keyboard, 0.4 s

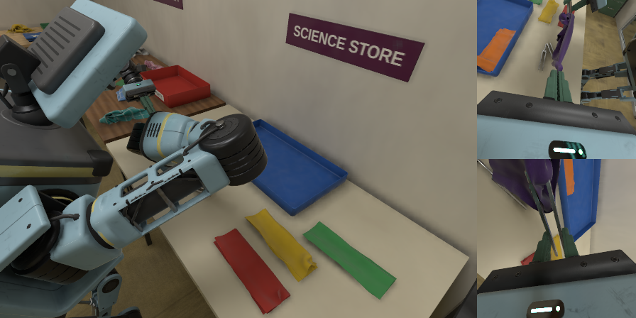R -107 526 640, 57 71 41, 54 -70 47, 22. L -315 484 900, 54 57 -62, -76 -1 -65, 2. Base. Camera 714, 1 62 79, 100 -2 0

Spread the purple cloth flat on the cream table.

R> x9 L> a6 w7 x2
